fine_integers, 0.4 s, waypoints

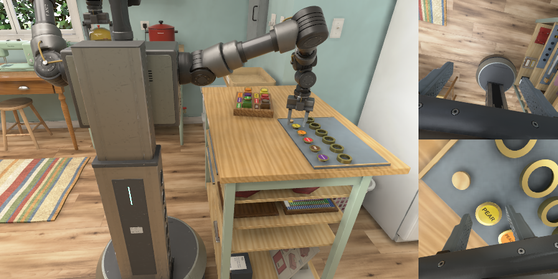R 159 -694 875, 0 0 -100, -38 -93 0, 57. L 536 235 1181, 0 0 -100, 0 -100 0, 110. Base. Camera -893 -234 1390, 87 -5 -49, -6 -100 1
15867,-69393,87522,-30808,6051,-73,5677,53556,23532,118121,-31415,3,11,11000,0,0,0

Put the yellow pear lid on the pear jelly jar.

15840,-69444,87102,-30814,6052,-78,5677,53552,23555,118118,-31418,3,7,11000,-1,2,-5
